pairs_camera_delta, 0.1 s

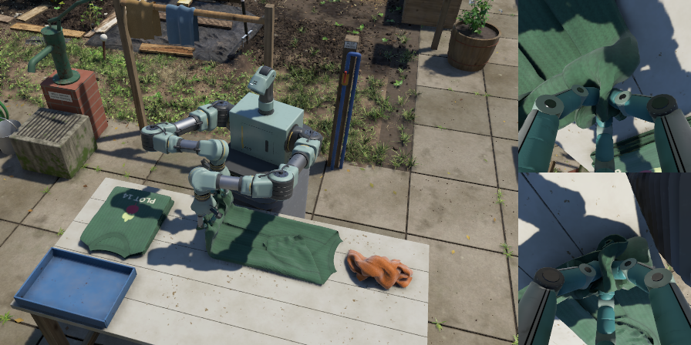R -163 88 1953, -1 73 68, 97 -16 18, 4, tips 0 -9 145, 8 6 144, -9 7 145. L -207 197 1837, -1 73 68, -27 65 -71, 6, tips 0 10 145, 10 -5 144, -10 -6 145. Base. Camera 1523, 1 -73 -68

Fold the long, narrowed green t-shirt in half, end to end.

R: position x=+38 y=-22 z=-34 rotation rx=+0.0 ry=+0.1 rz=-0.1 grip=+31 thumb thumb_x=+0 thumb_y=+29 thumb_z=-22 index index_x=-34 index_y=-20 index_z=-32 middle middle_x=+34 middle_y=-22 middle_z=-34 | L: position x=+37 y=-21 z=-35 rotation rx=+0.1 ry=+0.1 rz=-0.1 grip=+28 thumb thumb_x=+0 thumb_y=-28 thumb_z=-20 index index_x=-34 index_y=+19 index_z=-32 middle middle_x=+35 middle_y=+20 middle_z=-33 | base forward=+0 left=+0 turn_left=+0.0
